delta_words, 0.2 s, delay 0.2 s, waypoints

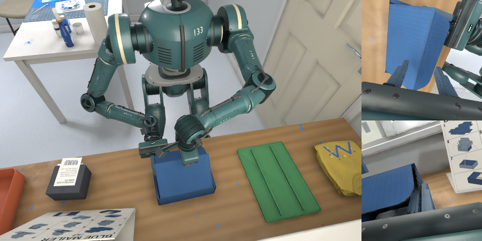R -88 730 335, 17 6 -98, -98 4 -17, 2. L 14 654 361, -4 98 18, -23 -18 96, 57. Base. Camera 1576, 0 79 62, 100 0 0

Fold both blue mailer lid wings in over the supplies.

R left 4 away 4 tipaway 0 open 22 L down 30 away 2 tipnear 3 tipright 1 B500501500
